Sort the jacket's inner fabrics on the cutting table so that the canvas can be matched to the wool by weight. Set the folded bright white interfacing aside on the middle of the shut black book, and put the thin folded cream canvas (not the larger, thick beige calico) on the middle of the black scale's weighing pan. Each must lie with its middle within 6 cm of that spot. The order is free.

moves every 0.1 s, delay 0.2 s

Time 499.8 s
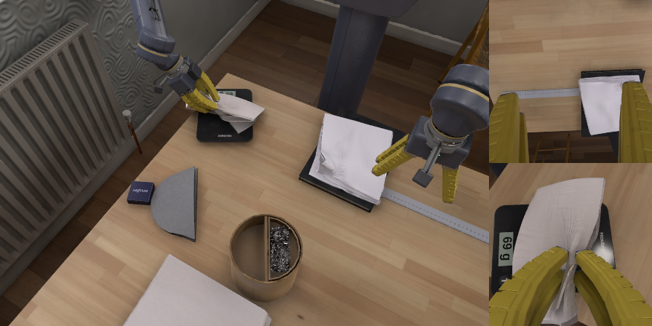C556 R478711445556582491484500401007e430638533 L586665352500600500411500545110e672610359

R499506493
hold
hold
hold
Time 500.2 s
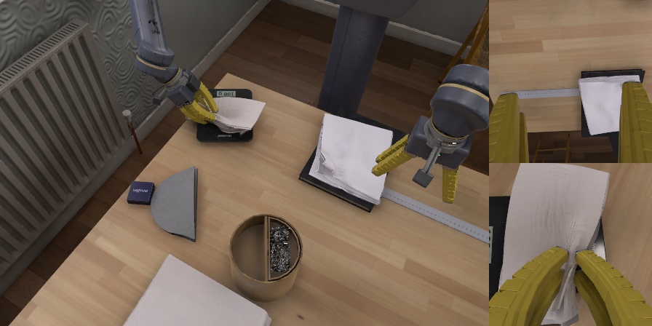C556 R477715440556583492484501401007e431642527 L586665352500600500411500545110e672610359

hold
hold
hold
hold
hold
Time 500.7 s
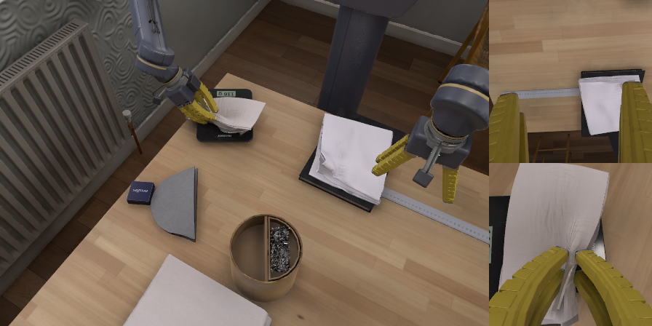C556 R477715440555583491484500401012e431642527 L586665352500600500411500545110e672610359

hold
hold
R499500499500500500519
R498500495
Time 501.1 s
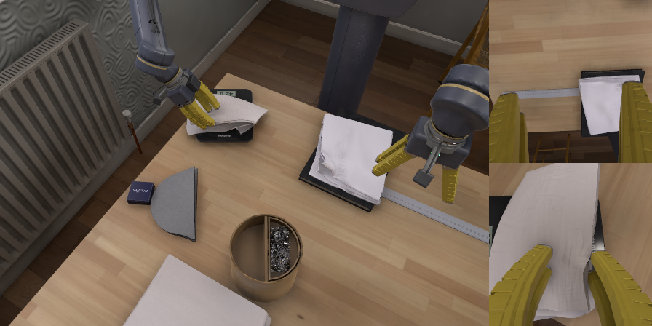C556 R477715440555583491484500401046e431642527 L586665352500600500411500545110e672610359

R497500491500500500534
R496500488
R496500487
R497500487
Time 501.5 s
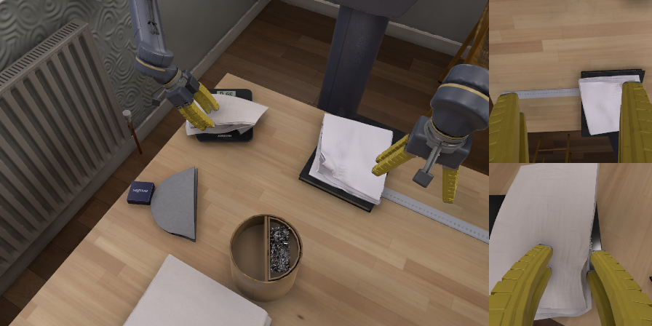C556 R477715438555583491484500401048e431643526 L586665352500600500411500545110e672610359

R498500488
R499500492
hold
hold
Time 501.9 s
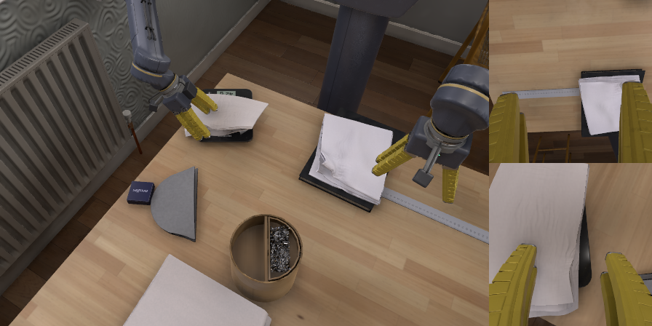C556 R475715434555583492484500401081e432644521 L586665352500600500411500545110e672610359

hold
hold
R500494498
R499485496
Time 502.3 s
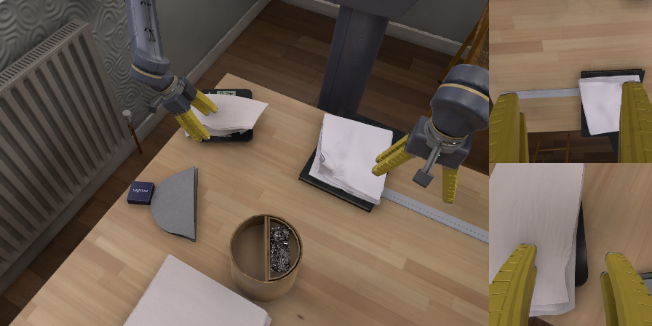C556 R475715432555583492484500401081e432644520 L586665352500600500411500545110e672610359

R498471492
R497460488
R495453482
R491452478
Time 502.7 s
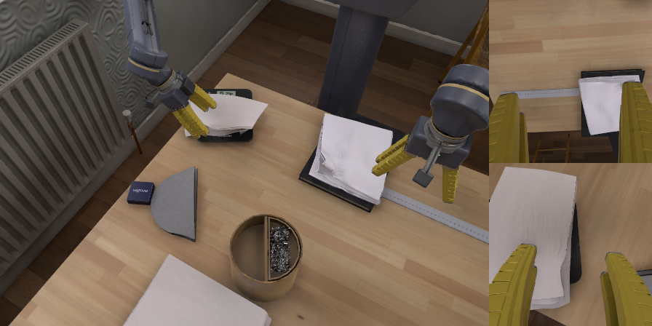C556 R475706430555583491484500401081e431642519 L586665352500600500411500545110e672610359

R485455472
R481460467
R480466465
R481471468
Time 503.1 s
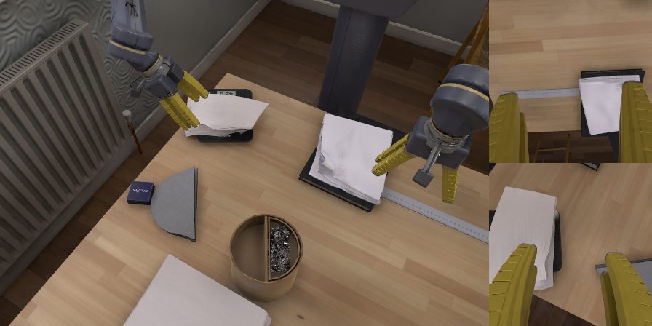C556 R470687420555583491484500401081e428633512 L586665352500600500411500545110e672610359

R486479477
R491486485
R496494493
hold
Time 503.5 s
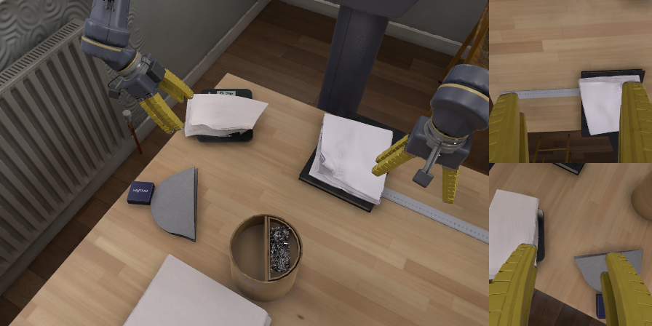C556 R463676408555583492484501401081e429627500 L586665352500600500411500545110e672610359

hold
hold
hold
hold
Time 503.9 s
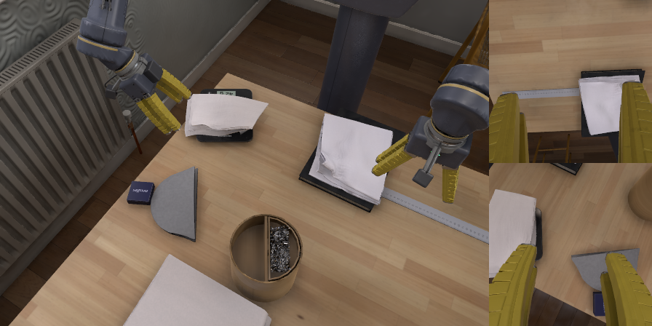C556 R462675407555583492484500401081e429627498 L586665352500600500411500545110e672610359

hold
hold
hold
hold
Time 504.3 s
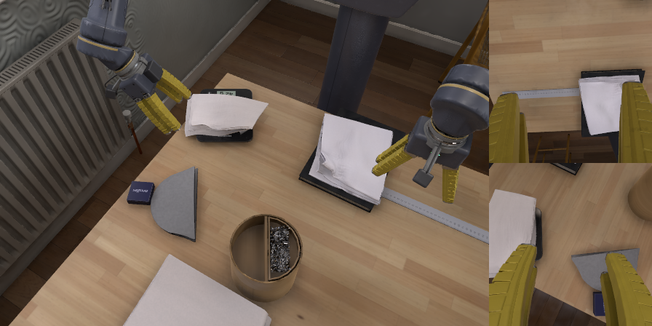C556 R462675407555583491484500401081e429627498 L586665352500600500411500545110e672610359

done
